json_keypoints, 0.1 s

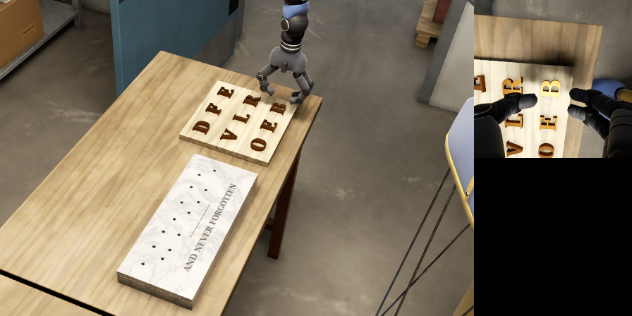R 511 -570 55, 0 0 -100, -94 33 0, 51, tips 0 -38 161, 15 36 162, -15 36 162. Base. Camera 715 916 1182, -4 -73 -69, -100 -2 8
{"arm": {"points": [510.3, -569.3, 175.4, 544.4, -581.6, 55.5, 477.0, -558.0, 55.2], "thumb": [0.0, -37.7, 161.2], "index": [15.2, 36.2, 162.0], "middle": [-15.2, 36.2, 162.0]}, "base": [0.0, 0.0, 0.000]}

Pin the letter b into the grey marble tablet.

{"arm": {"points": [509.8, -569.5, 166.4, 543.4, -581.1, 46.3, 476.1, -557.3, 46.4], "thumb": [0.0, -37.3, 160.9], "index": [15.2, 36.3, 162.0], "middle": [-15.2, 36.3, 162.0]}, "base": [0.0, 0.2, 0.000]}
